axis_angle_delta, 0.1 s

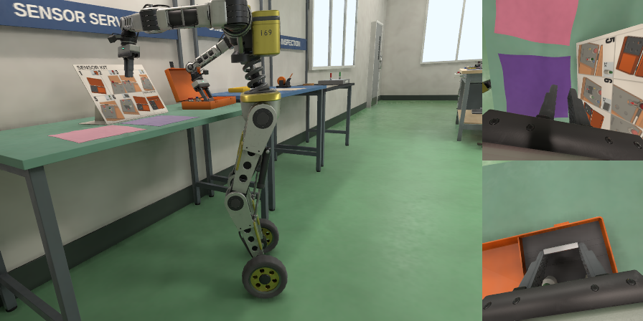R 245 -455 872, -46 20 -87, 40 92 0, 55. L 539 -22 1031, 10 12 -99, 74 -67 -1, 20. Base. Camera 22 1366 1011, 3 -96 -28, -100 -1 -5

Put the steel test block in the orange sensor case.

right position: 0.1 0.0 0.4; gripper: 7.0
left position: 0.0 0.0 0.0
base: 0.0 0.0 0.0
